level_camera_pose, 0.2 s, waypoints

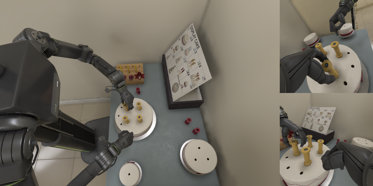R -134 782 157, -10 80 59, 95 -10 29, 0, tips 27 47 72, 14 42 105, 5 38 70, -9 35 67, -21 34 65. L -144 795 323, -16 97 -18, -73 0 68, 44, tips 13 -11 105, 20 -68 105, 5 -68 105, -8 -34 55, -18 -33 50. Base. Camera 953, -6 89 46, 100 7 0
R466695289490580559595490529000t500500500i500500500m500500500r500500500l500500500 L464699331484597482427500568044t500500500i500500500m500500500r500500500l500500500 B500500500

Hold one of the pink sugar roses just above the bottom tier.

Rt492491497i500499499m500498494r500499489l503499488 Lm500501500
